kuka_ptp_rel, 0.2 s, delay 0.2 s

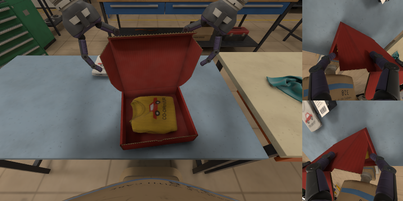R joints 138 16 -133 73 -42 60 -82, 486 -143 266, 2 41 -91, -39 -84 -38, 92, tips 0 -55 146, 0 54 147. L joints 140 19 -129 82 -44 57 -64, 451 132 271, -1 -40 -91, 60 -73 32, 90, tips 0 53 146, 0 -53 147. Torso joints 422. Base. Head 0 52. Camera 105 0 484, 61 0 -79, 0 -100 0

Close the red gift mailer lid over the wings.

R: PTP_REL {A1 0.14, A2 1.40, A3 0.21, A4 2.11, A5 0.61, A6 0.57, A7 -1.48}
R: GRIP(65.0)
R: SET_thumb({thumb_x 0.0, thumb_y 4.2, thumb_z -0.7})
R: SET_index({index_x 0.0, index_y -4.5, index_z -0.6})
L: PTP_REL {A1 0.55, A2 2.09, A3 1.40, A4 4.41, A5 0.54, A6 -2.50, A7 0.07}
L: GRIP(72.0)
L: SET_thumb({thumb_x 0.0, thumb_y -6.6, thumb_z -0.1})
L: SET_index({index_x 0.0, index_y 10.0, index_z -0.3})
